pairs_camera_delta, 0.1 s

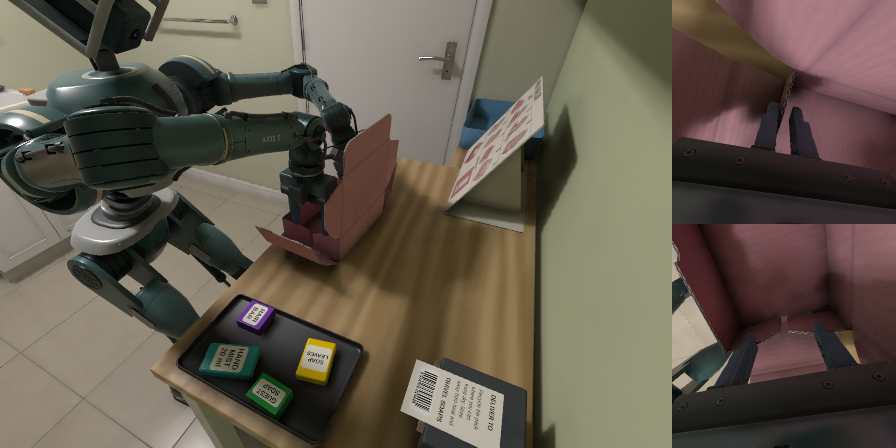R -54 -1 714, 1 80 61, 85 31 -42, 68. L 83 -80 863, 40 84 37, -48 54 -69, 15. Base. Camera 509, -2 -79 -61

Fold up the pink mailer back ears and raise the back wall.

R: position x=+1 y=+7 z=+6 rotation rx=-0.3 ry=+0.1 rz=-0.1 grip=+1 | L: position x=-5 y=-18 z=-6 rotation rx=+0.8 ry=-0.8 rz=+1.1 grip=+21 | base forward=+0 left=+0 turn_left=+0.0
